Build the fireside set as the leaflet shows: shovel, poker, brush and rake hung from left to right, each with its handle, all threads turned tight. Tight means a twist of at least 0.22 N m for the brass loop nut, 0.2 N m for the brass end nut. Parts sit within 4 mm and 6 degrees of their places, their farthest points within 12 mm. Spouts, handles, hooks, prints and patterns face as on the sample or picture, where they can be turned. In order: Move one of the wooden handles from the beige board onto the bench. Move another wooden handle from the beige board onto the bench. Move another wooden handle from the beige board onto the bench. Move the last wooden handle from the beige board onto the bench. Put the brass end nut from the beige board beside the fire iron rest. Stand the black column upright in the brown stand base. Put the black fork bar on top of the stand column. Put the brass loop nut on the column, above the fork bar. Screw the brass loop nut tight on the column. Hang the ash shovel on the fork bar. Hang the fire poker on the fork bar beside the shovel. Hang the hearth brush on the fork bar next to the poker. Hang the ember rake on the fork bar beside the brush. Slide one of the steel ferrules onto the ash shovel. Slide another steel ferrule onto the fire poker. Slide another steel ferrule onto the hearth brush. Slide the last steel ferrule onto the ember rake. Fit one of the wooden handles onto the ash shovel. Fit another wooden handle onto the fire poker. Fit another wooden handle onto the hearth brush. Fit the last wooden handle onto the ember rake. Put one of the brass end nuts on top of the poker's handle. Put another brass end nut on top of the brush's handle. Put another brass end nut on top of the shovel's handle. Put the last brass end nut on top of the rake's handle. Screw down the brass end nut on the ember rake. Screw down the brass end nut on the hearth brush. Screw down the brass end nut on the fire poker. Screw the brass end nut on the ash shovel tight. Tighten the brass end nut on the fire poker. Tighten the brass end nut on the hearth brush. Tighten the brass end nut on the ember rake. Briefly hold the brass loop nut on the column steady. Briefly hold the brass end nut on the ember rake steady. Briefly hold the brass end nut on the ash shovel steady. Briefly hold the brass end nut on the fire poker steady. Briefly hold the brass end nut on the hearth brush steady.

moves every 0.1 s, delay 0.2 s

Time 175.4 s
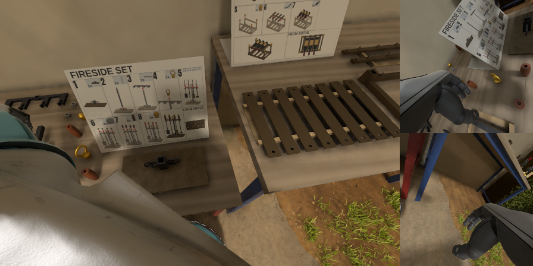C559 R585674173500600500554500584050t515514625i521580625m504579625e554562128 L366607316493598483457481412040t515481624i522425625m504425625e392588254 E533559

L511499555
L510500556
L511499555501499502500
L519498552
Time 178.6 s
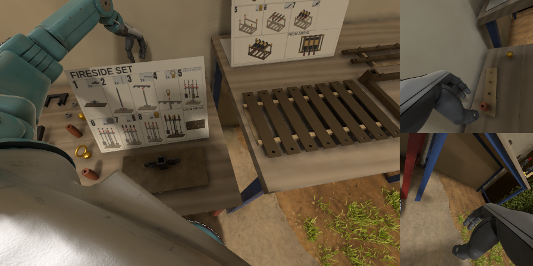C559 R585674173500600500554500584050t515514625i521580625m504579625e554562128 L436608409492598483458481411040t515481624i522425625m504425625e410558327 E533559

Le496487500
Le497487501
Le498488501
Le499488501
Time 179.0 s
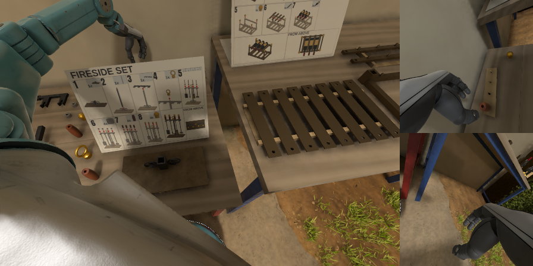C559 R585674173500600500554500584050t515514625i521580625m504579625e554562128 L436608409492598483458481411040t515481624i522425625m504425625e409552328 E533559

Le499488500
Le500488501
Le500489501
Le501489501
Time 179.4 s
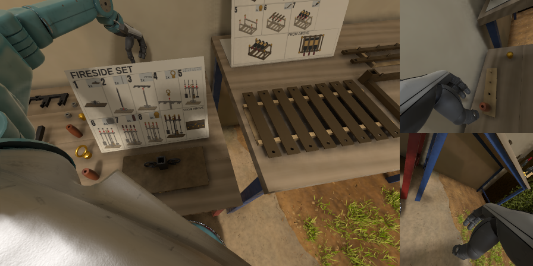C559 R585674173500600500554500584050t515514625i521580625m504579625e554562128 L436609409492598483458481411040t515481624i522425625m504425625e408547329 E533559

Le501489501
Le502488502
Le502489501
Le503489502
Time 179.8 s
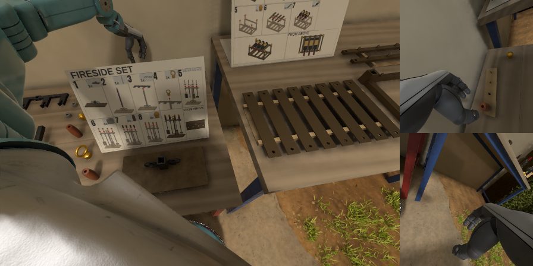C559 R585674173500600500554500584050t515514625i521580625m504579625e554562128 L436608409492598483458481411040t515481624i522425625m504425625e409542329 E533559

Le504489502
Le504488501
Le505489503
Le505489502
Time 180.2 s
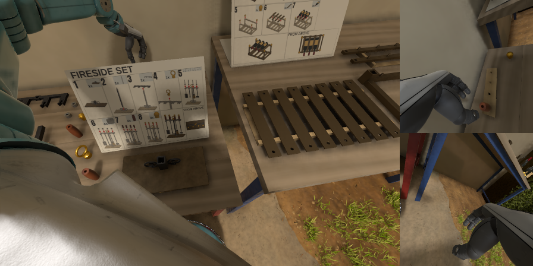C559 R585674173500600500554500584050t515514625i521580625m504579625e554562128 L436609409492598483458481411040t515481624i522425625m504425625e410538330 E533559

hold
hold
hold
L499511500
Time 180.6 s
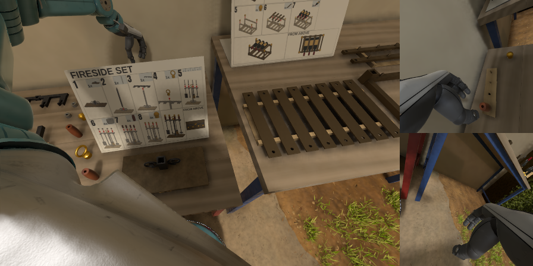C559 R585674173500600500554500584050t515514625i521580625m504579625e554562128 L436608409492598483458481411040t515481624i522425625m504425625e411534331 E533559

L499522500
L499530500500501501500e504519502
L500533500e505524502
L499532500e506522501
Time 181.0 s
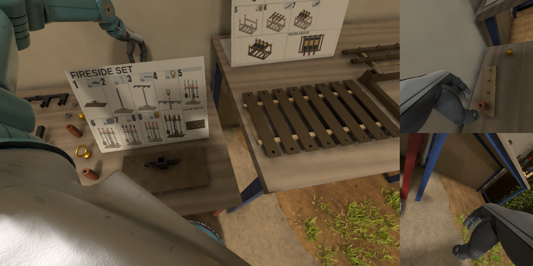C559 R585674173500600500554500584050t515514625i521580625m504579625e554562128 L436614409492598482458481411040t515481624i522425625m504425625e412536331 E533559

L499528500
L499524500
L500521500
L500519500501500500500
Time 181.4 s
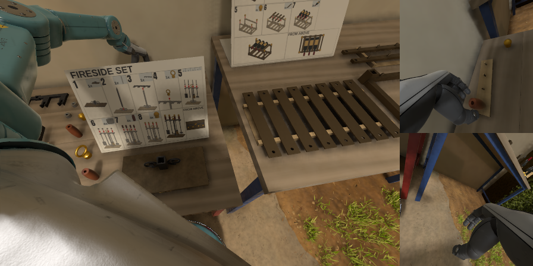C559 R585674173500600500554500584050t515514625i521580625m504579625e554562128 L435627409491598482457480412040t515481624i522425625m504425625e415545333 E533559

L501516500
L500510500
hold
L500500500
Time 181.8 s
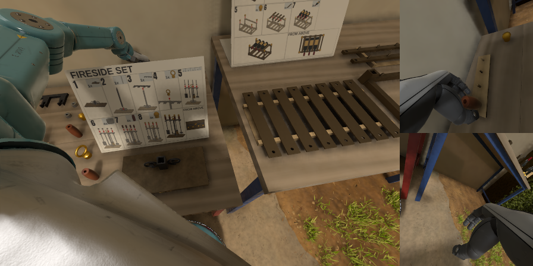C559 R585674173500600500554500584050t515514625i521580625m504579625e554562128 L435635409491598483457481412040t515481624i522425625m504425625e418550333 E533559

Lt500496500i500503500m500502500
Lt500494500i500505500m500504500
Lt500494500i500505500m500504500
Lt500495500i500505500m500504500
Lt500495500i500505500m500504500
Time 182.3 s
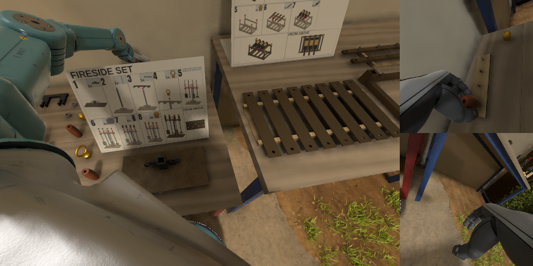C559 R585674173500600500554500584050t515514625i521580625m504579625e554562128 L435635409491598483457481412033t515477625i521429625m504428625e418551333 E533559

Lt500496500i500505500m500504500
Lt500495500i500506500m500504501
Lt500501500i499500500m500504501
Lm500505500
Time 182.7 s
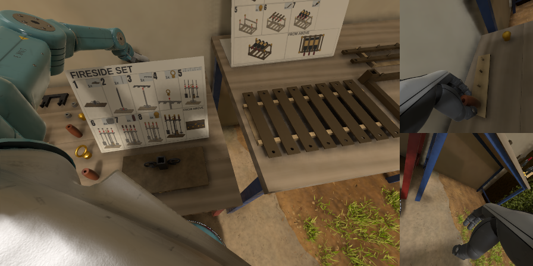C559 R585674173500600500554500584050t515514625i521580625m504579625e554562128 L435635409491598483457481412024t515473625i522434626m504433625e418551333 E533559

Lt501493498i499506498m500501499
Lt501485496i500510497m500502498
Lt501483495i500511497
Lt501485496m500503498
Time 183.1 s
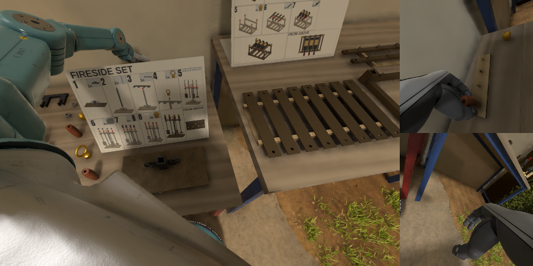C559 R585674173500600500554500584050t515514625i521580625m504579625e554562128 L435635409491598483457481412023t515473625i521435625m504435626e418551333 E533559

hold
Li499511497m501504499
hold
Lt502485496i499512497
L500499500
L500491500t502484496
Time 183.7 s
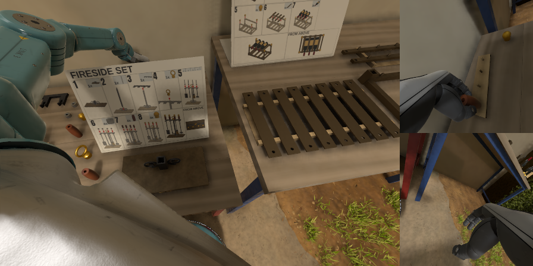C559 R585674173500600500554500584050t515514625i521580625m504579625e554562128 L435635409491598483457481412021t514471624i521435626m504435625e418551333 E533559

L500483500
L499476500i499513496m500505498
L500474500t503484495
L500472500t503483495
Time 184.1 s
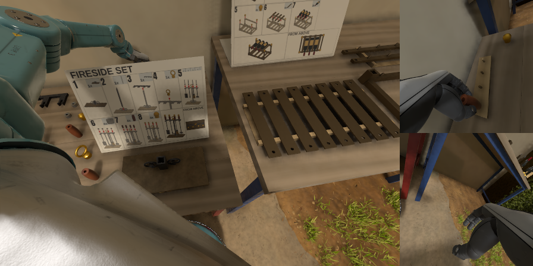C559 R585674173500600500554500584050t515514625i521580625m504579625e554562128 L435631409491598483457481412021t515471624i521435626m504435625e417548333 E533559

L500469500
L500465500i499514495e491481496
L500464500t502482495e492481496
L500470500
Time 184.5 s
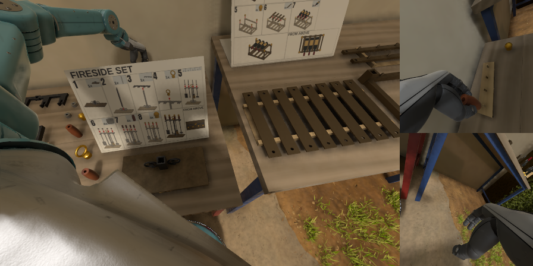C559 R585674173500600500554500584050t515514625i521580625m504579625e554562128 L435619409491598483457481412021t515471624i521435626m504435625e412542331 E533559

L500480500
L500490500
hold
L500499500
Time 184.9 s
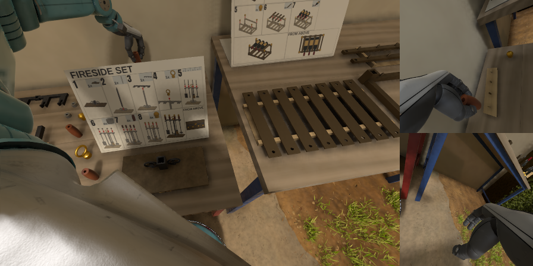C559 R585674173500600500554500584050t515514625i521580625m504579625e554562128 L435607409491598483457481412020t515471624i521435626m504435625e409536330 E533559

hold
hold
Le499505500
Le498509500
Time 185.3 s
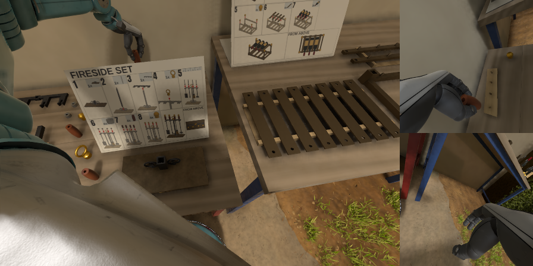C559 R585674173500600500554500584050t515514625i521580625m504579625e554561128 L435606409491598483457481412020t515471624i521435626m504435625e409536330 E533559

L500501500e497511498
Le497512498
Le498512498
Le498511498
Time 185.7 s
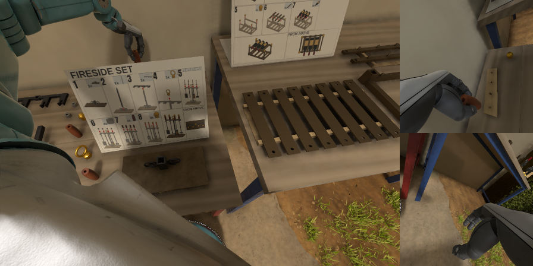C559 R585674173500600500554500584050t515514625i521580625m504579625e554562128 L435606409491598483457481412020t515471624i521435626m504435625e408539329 E533559

Le499511499
Le499512498
Le500511499
Le501511499
